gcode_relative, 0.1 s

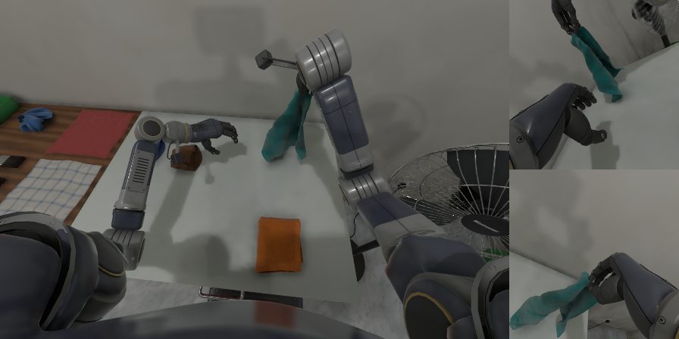R 579 -86 1107, 26 -5 -96, 95 -17 27, 0, tips 16 44 121, 21 60 125, 5 57 124, -13 54 121, -28 55 110. L 519 143 926, 22 -36 -91, -47 78 -42, 60, tips 14 -10 125, 21 -84 126, 4 -84 125, -13 -85 122, -28 -86 109. Base. Head 5 57. Camera 104 7 1432, 54 5 -84, 9 -100 0

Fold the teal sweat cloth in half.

T1 G91 G1 X-3.1 Y1.0 Z9.8 A-0.1 B-0.9 C0.0 S0.0
T2 G91 G1 X-0.6 Y1.6 Z1.4 A-0.3 B-0.3 C0.4 S60.2
